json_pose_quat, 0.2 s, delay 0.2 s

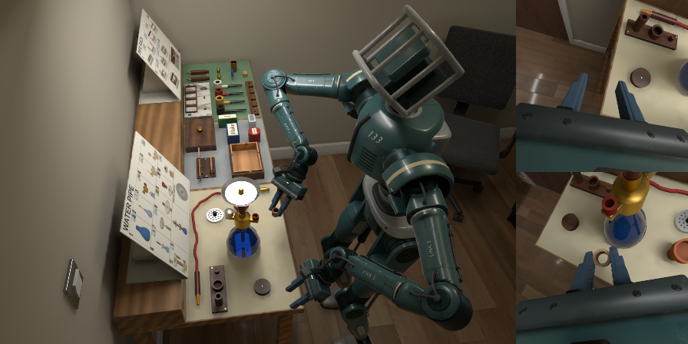R 384 16 176, 50 38 -78, 60 -80 0, 23. L 382 313 134, 64 3 -77, 5 -100 0, 44. Base. Camera 563 926 1291, -9 -70 -71, -99 13 0
{"right": {"position": [0.384, 0.016, 0.176], "rotation": [0.106, -0.896, -0.297, -0.312], "gripper": 0.023}, "left": {"position": [0.382, 0.313, 0.134], "rotation": [0.009, -0.940, -0.023, -0.340], "gripper": 0.044}, "base": [0.000, 0.000, 0.000]}

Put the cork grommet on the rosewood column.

{"right": {"position": [0.388, 0.004, 0.278], "rotation": [0.101, -0.901, -0.280, -0.315], "gripper": 0.000}}
